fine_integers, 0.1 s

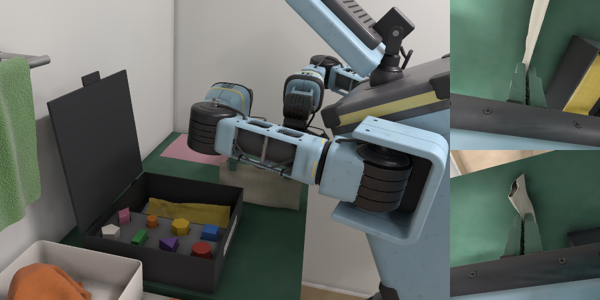R 337 -77 111, 0 1 -100, -31 95 1, 2. L 494 -28 109, 0 0 -100, -32 95 0, 2. Base. Camera -6 925 629, 45 -80 -40, -86 -51 6
33749,-7740,11057,-4924,31020,125,216,49442,-2804,10948,5096,-30963,-67,200,0,0,0

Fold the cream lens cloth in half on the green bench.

34062,-8815,10357,-4963,31050,129,505,49849,-3868,10148,5086,-30980,-64,0,-1,2,-1
